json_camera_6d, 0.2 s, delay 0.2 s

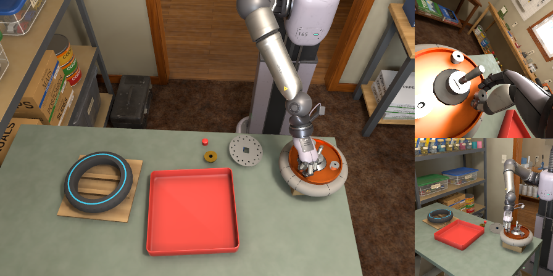R 287 82 1002, 0 57 82, 30 78 -55, 26, tips 13 20 104, 20 58 105, 4 59 105, -8 35 49. Base. Camera 984, 0 -58 -81
{"arm": {"position": [0.287, 0.082, 1.002], "rotation": [0.952, -0.250, 0.174, 0.305, 0.780, -0.547], "gripper": 0.026, "thumb": [0.013, 0.020, 0.104], "index": [0.020, 0.058, 0.105], "middle": [0.004, 0.059, 0.105], "ring": [-0.008, 0.035, 0.049]}, "base": [0.000, 0.000, 0.000]}

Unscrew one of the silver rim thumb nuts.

{"arm": {"position": [0.283, 0.082, 0.999], "rotation": [0.795, 0.491, -0.357, -0.607, 0.649, -0.460], "gripper": 0.028, "thumb": [0.013, 0.019, 0.104], "index": [0.020, 0.059, 0.106], "middle": [0.005, 0.060, 0.105], "ring": [-0.008, 0.034, 0.053]}, "base": [0.000, 0.000, 0.000]}
